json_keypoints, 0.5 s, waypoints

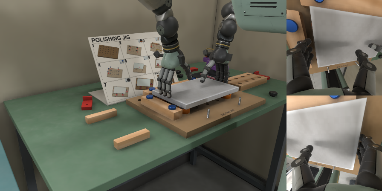R 327 -235 77, 6 28 -96, -18 -94 -28, 121, tips 0 -69 145, 23 70 146, 0 70 146, -23 70 146. L 366 -17 105, -5 -28 -96, -17 -94 29, 119, tips 0 69 145, 23 -68 147, 0 -68 147, -23 -68 147. Base. Camera -146 747 405, 63 -69 -36, -74 -67 0
{"right": {"points": [320.4, -268.5, 192.5, 339.5, -168.6, 97.4, 314.8, -301.7, 57.4], "thumb": [0.0, -69.1, 144.6], "index": [23.0, 69.7, 146.3], "middle": [0.0, 69.7, 146.4], "ring": [-23.0, 69.7, 146.4]}, "left": {"points": [371.6, 16.6, 219.8, 353.5, -83.0, 124.9, 377.9, 48.3, 84.8], "thumb": [0.0, 69.3, 145.2], "index": [23.0, -67.8, 146.9], "middle": [0.0, -67.8, 146.9], "ring": [-23.0, -67.8, 146.9]}, "base": [0.0, 0.0, 0.000]}

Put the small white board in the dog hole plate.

{"right": {"points": [329.4, -247.2, 192.8, 348.6, -148.3, 97.7, 324.5, -278.5, 57.9], "thumb": [0.0, -69.5, 144.4], "index": [23.0, 67.3, 147.0], "middle": [0.0, 66.9, 146.1], "ring": [-23.0, 67.7, 146.4]}, "left": {"points": [373.0, 21.5, 246.8, 354.7, -78.0, 151.9, 379.1, 53.3, 111.9], "thumb": [0.0, 69.1, 145.3], "index": [23.0, -67.6, 146.9], "middle": [0.0, -67.6, 147.0], "ring": [-23.0, -67.6, 147.0]}, "base": [0.0, 0.1, 0.000]}
